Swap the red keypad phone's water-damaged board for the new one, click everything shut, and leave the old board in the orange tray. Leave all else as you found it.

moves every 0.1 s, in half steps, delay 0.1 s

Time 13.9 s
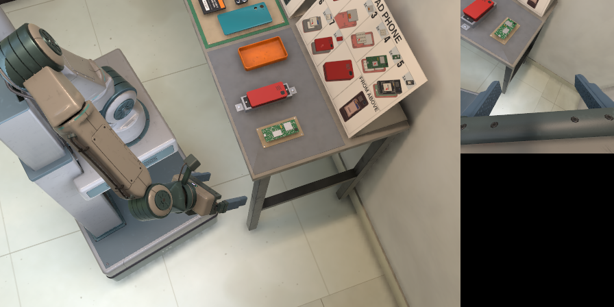C569 R501786336565568534571462441110e412696368

hold
B495500500
B484500500
B468500500
B453500500
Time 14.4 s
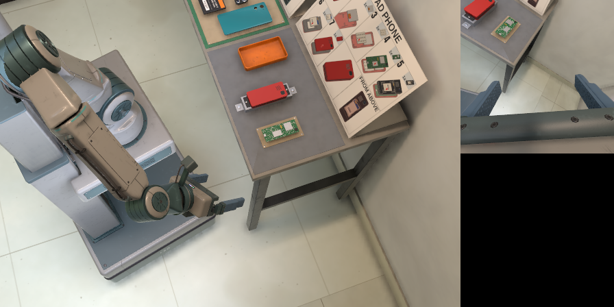C569 R498786334565568534571462441110e411696367

B443500499
B440500499
B442500499
B450500500
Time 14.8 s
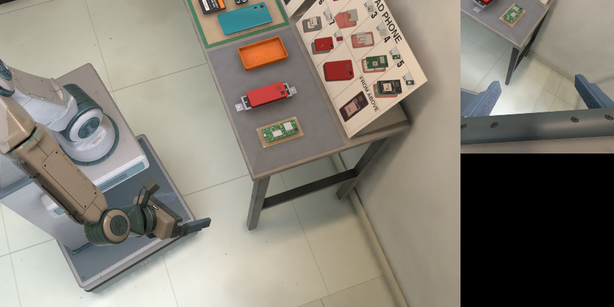C569 R477786322565568534571462441110e392696356

B462500500
B478500500
hold
hold
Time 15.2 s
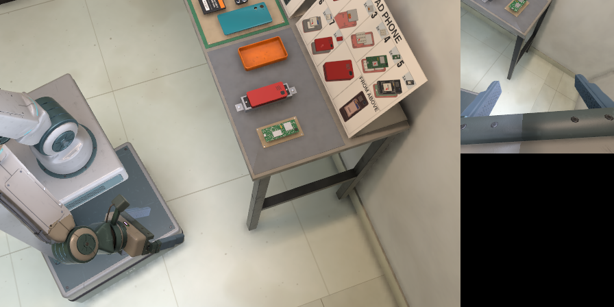C569 R465786314565568534571462441110e378696347

hold
hold
hold
hold
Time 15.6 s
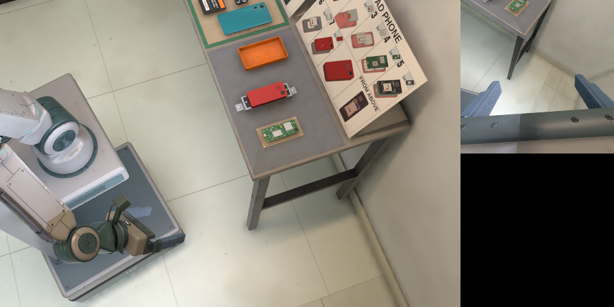C569 R466786315565568534571462441110e378696347

R513504511500502502500
R528510526502504504495
R551518545503506508500
R565522554503508510500
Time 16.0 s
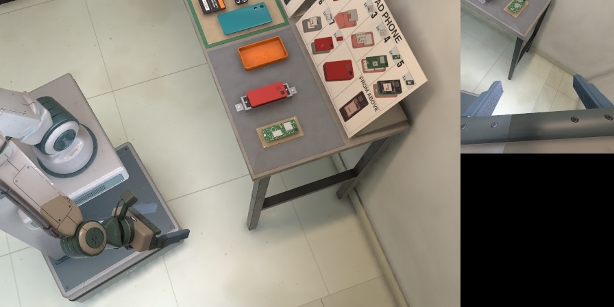C569 R470788318564569533570464439105e380695347

R565522552501508508500
R559518544502508506495
R556518540504508506500
R562518540504508506496
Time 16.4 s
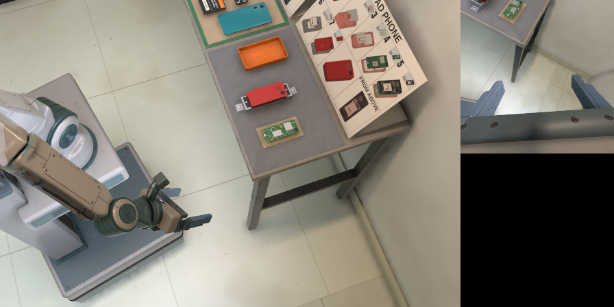C569 R483792328562572531569469435100e386695346

R575520547504508504500
R585522555506510504497
R590526560506512504500
R590526562506512504496
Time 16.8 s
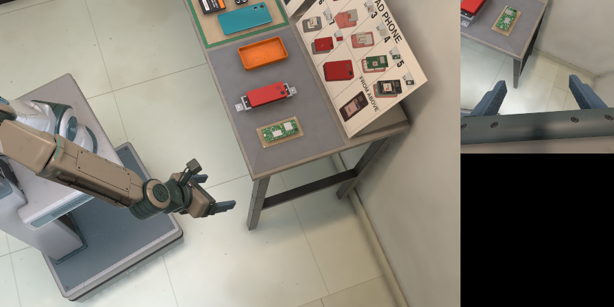C569 R499796339561574530566474429093e395698339

R588526564506512504500
R586526566508512503495
R582528569508512501500
R574528569508512501500
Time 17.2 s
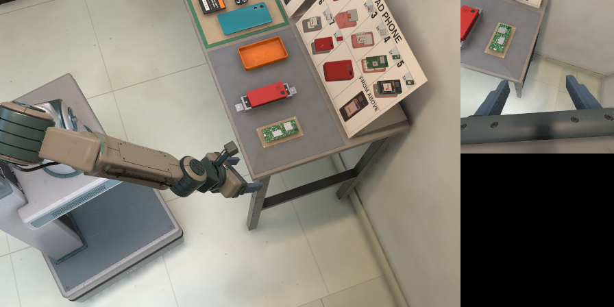C569 R517802352561574529560480423084e411702335

R560524564508510499500
R544520559506510498494
R532520558506510498500
R528522566508510499500
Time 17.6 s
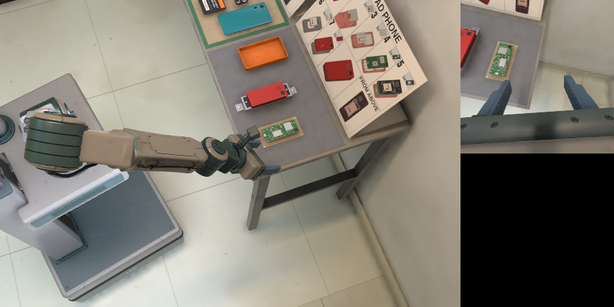C569 R529807365564572528554484417078e425707333

R520522565508510497500
R510520561508508497494
R500518562508508497500
R494520568508508497497
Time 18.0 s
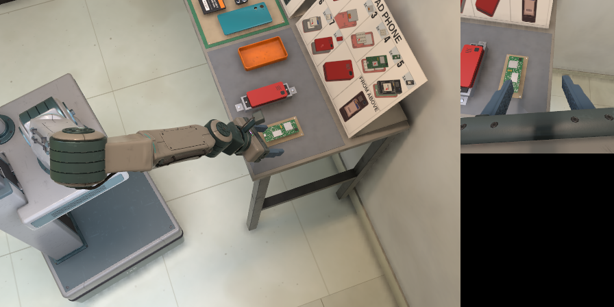C569 R532812379567569528548488413072e434714328

R483522575508510495500
R475522581510510495496
R464524586510510495500
R458524590510510495497
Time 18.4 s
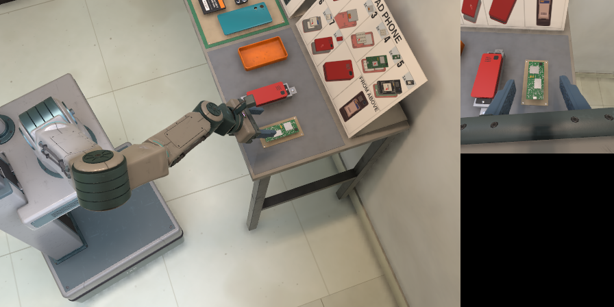C569 R529816394571565527542493409065e442726321

R450524591510510493500
R447522585510508493500
R454518569508506495500
R467514550506506496500
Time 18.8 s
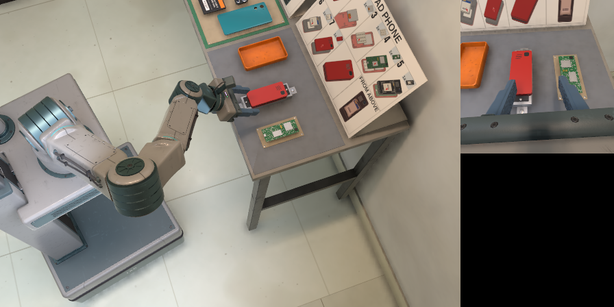C569 R518821413575560527535498407062e456739322

R482508527
R493504510502502500497
R498500500500500500497
hold
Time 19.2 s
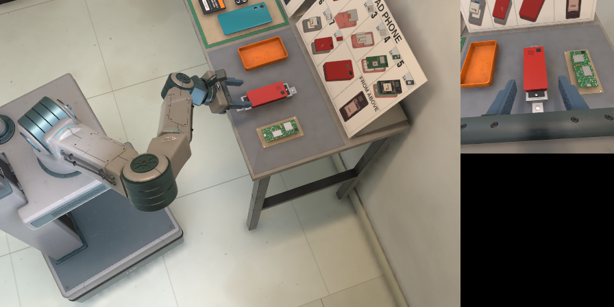C569 R515823418577558527533500406059e462744326

hold
hold
R520506507
R543516519e523514521
R568528530e536526534
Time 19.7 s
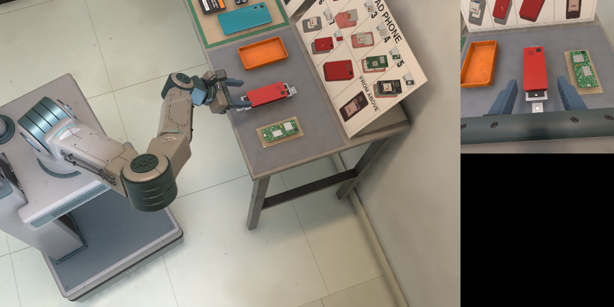C569 R516823418577558527533500406059e462744327

R580534537500500502500
R568542530
R543544519
R518536507
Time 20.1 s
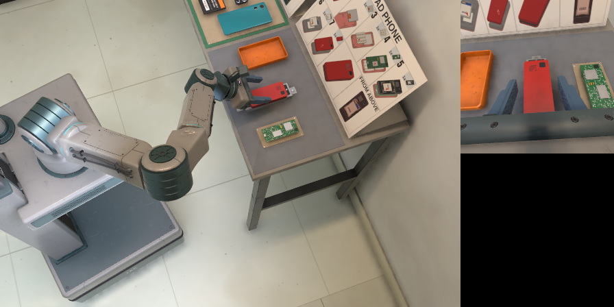C569 R531830425576559527533500406059e470751334

R506522502
hold
R500502500
hold
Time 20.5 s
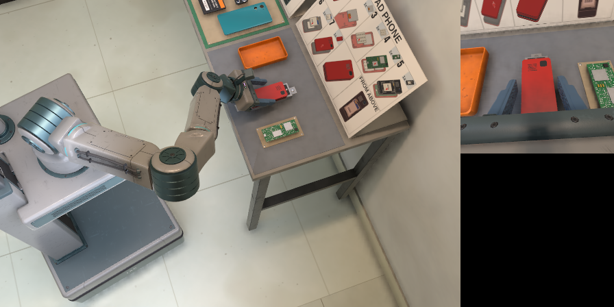C569 R533835426576559527533500406059e473756335

R500500500500500500481
hold
hold
hold
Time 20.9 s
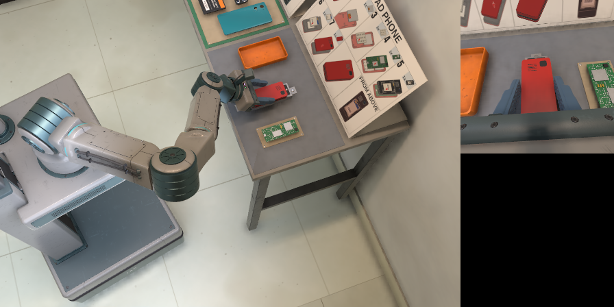C569 R533835426576559527533500406049e473756335

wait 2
R500494500
R500486500
R500472500
R500468500
R500478500
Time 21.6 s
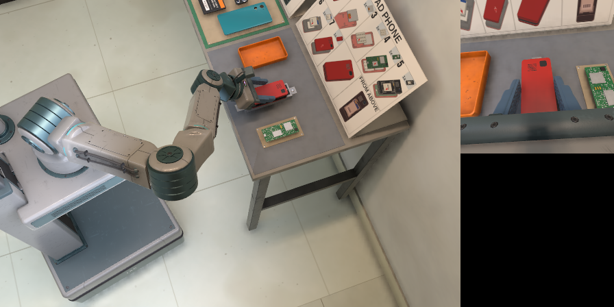C569 R533832426576559527533500406049e472754335

hold
hold
hold
R483500513
R464502528e511498523
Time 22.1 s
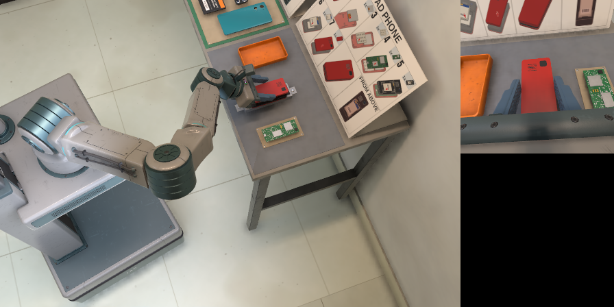C569 R533830426576559527533500406049e471752335

R441502548e518498539
R428504560e525504552
R434518554e527516550
R453534539e527532542
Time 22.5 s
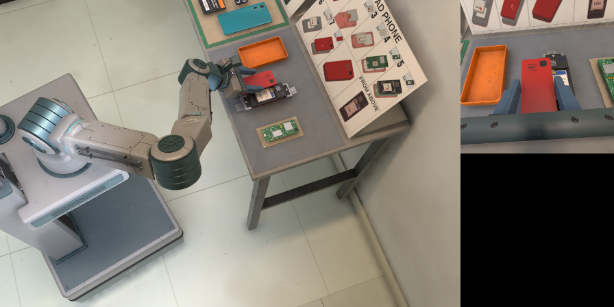C569 R522830434576559527533500406049e474752342

R477552519e524536532
R492558507e518520533
R500546500e510510525
R500526500
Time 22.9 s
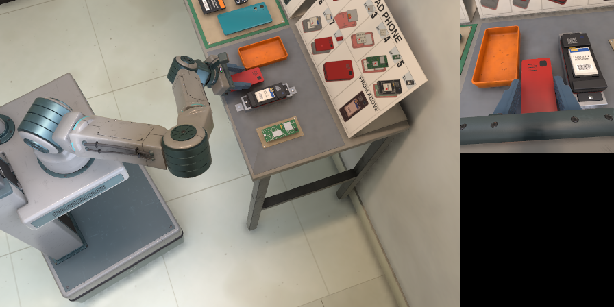C569 R516840439576559527533500406049e479758350

R500510498
R500504500
hold
hold
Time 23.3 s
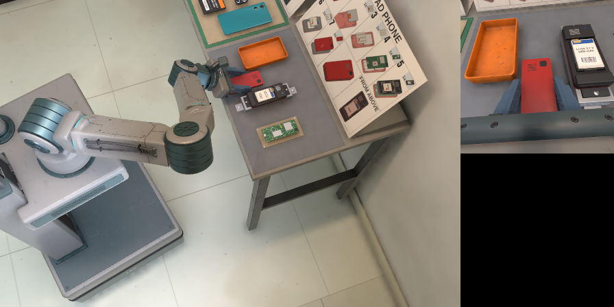C569 R516843439576559527533500406049e480759351

R500504500500500502511
hold
hold
hold
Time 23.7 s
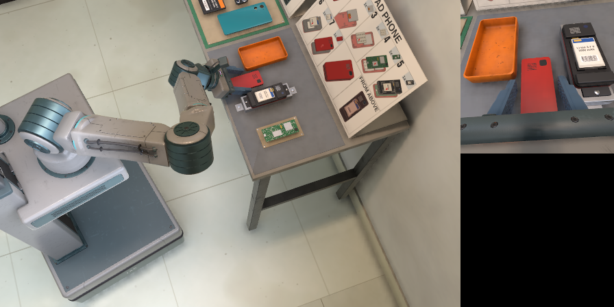C569 R516843439576559527533500406060e480759351

R500486500
R500468500
R502448496
R509438487e473444482
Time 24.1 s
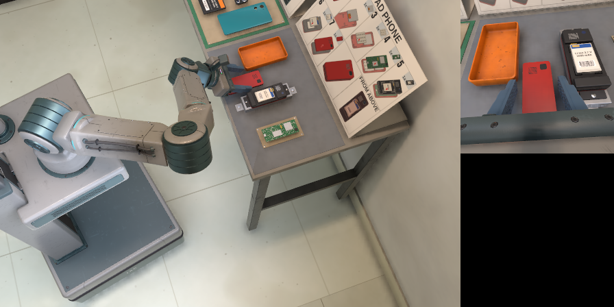C569 R516839439576559527533500406060e479757350

R524448467500500500490e466446468
R542470445e465464450
R552490433500500502490
R550498435
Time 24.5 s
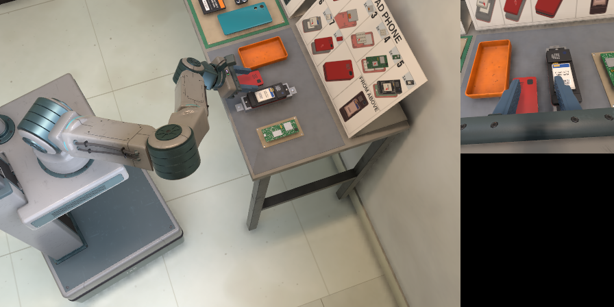C569 R522830431576559527533500406045e473747344

R533500456
R515500479
hold
hold
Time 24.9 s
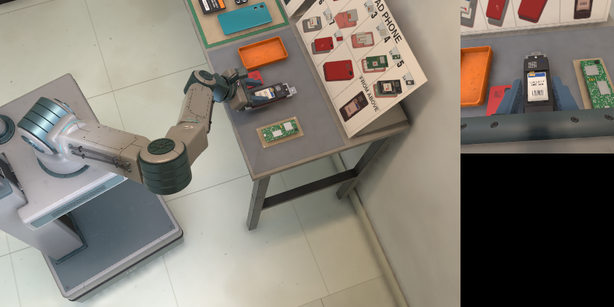C569 R528830424575560527534500406045e469746336

hold
R512514507
R523528511
R519532509
R508522503
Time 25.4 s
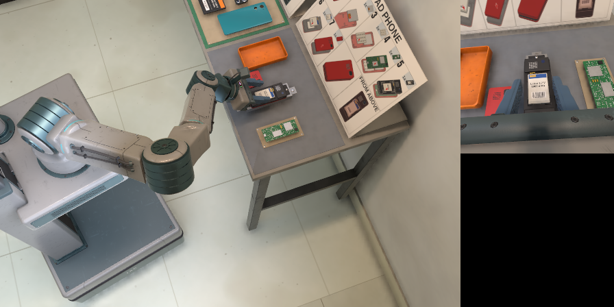C569 R530833425575560527533500406045e471749337

hold
hold
hold
R498500500500500500484
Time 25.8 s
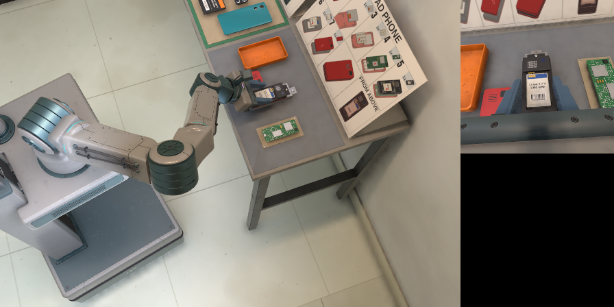C569 R532836425575560527533500406045e472752337

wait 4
R500500500500500500495
hold
hold
R500484498e492476503
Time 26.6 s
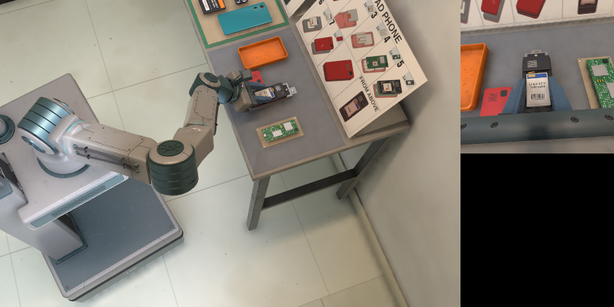C569 R531836425575560527533500406033e472752337

R497468490e482462499
R484466469e469462476
R469480446
R459492425
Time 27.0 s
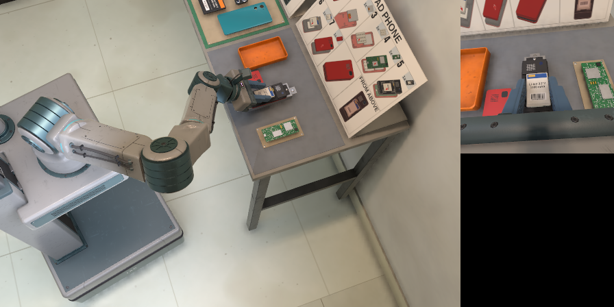C569 R530831423575560527533500406033e469746336

R455502419
R464520436
R478540461
R491556483e511546481
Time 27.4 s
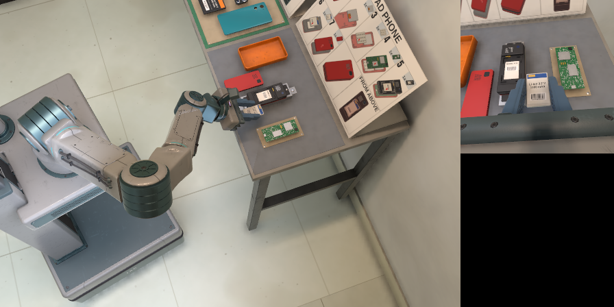C569 R522832407575560527533500406033e460745322

R496558494
R500544500
R500526500
R500510500
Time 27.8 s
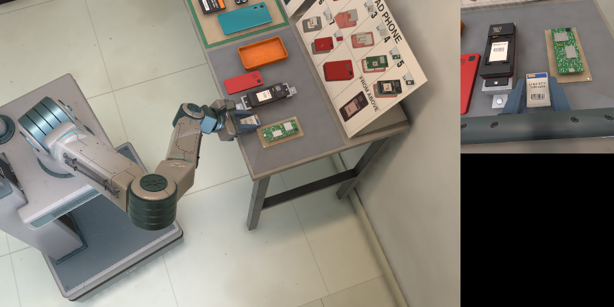C569 R521842405575560527533500406033e463755319

hold
hold
R500502500500500502512
hold
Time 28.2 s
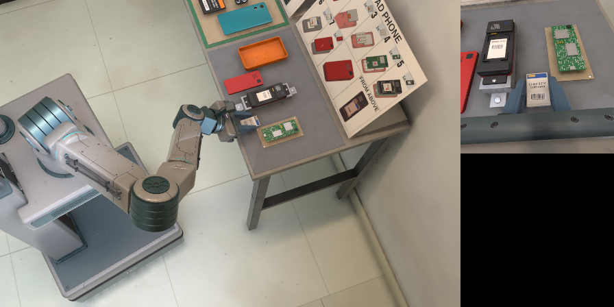C569 R521843405576560527533500406033e463757319

hold
hold
R502488500
R500468500
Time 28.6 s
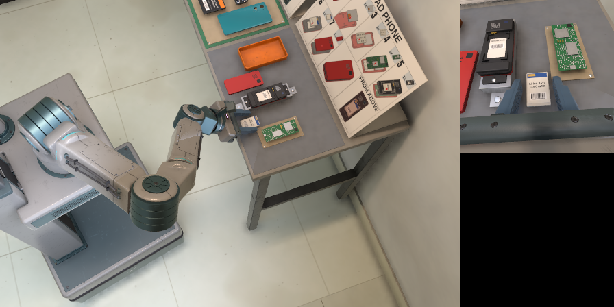C569 R521844405575560527533500406045e463756319

R502448504
R503436512e481436519
R514446537500500498510e501448540
R526468568
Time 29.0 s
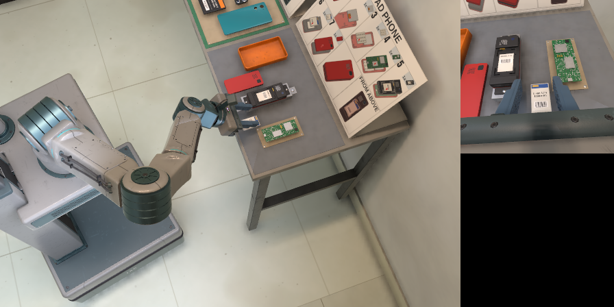C569 R521832407575560527533500406045e460748321

R533490582500500498507
R531498576
R519500551
R508500525
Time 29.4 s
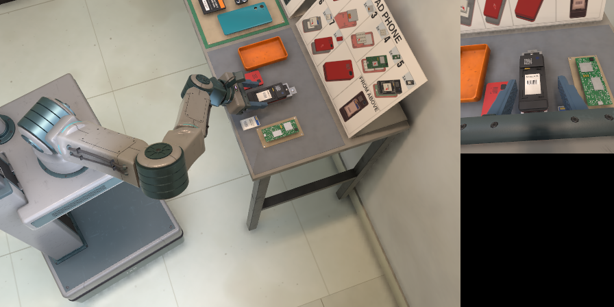C569 R527830422576559527533500406060e467746333

hold
hold
hold
R512508503
R524518508
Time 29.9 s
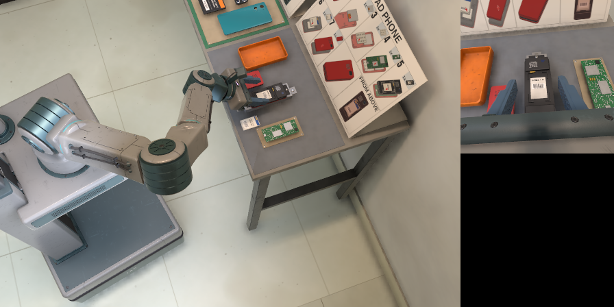C569 R528830424576559527533500406060e469747336

R527528510
R522528507
R512522505
R504514502
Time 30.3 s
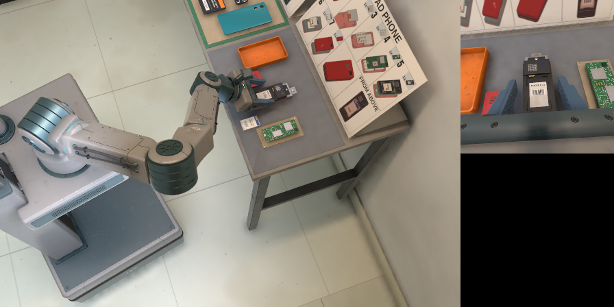C569 R533835425576559527533500406060e472752337

R500506500e502502500
Re500498502
hold
R500500500500500500480
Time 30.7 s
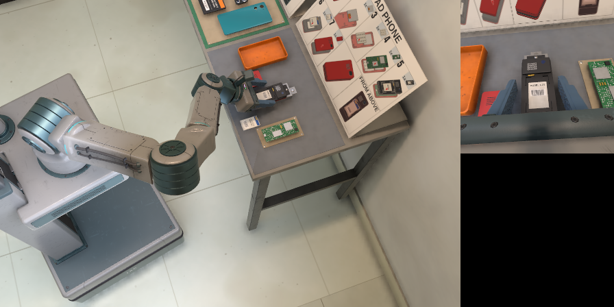C569 R533837426576559527533500406060e473753338

hold
R500500500
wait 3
R500496500
R500490500
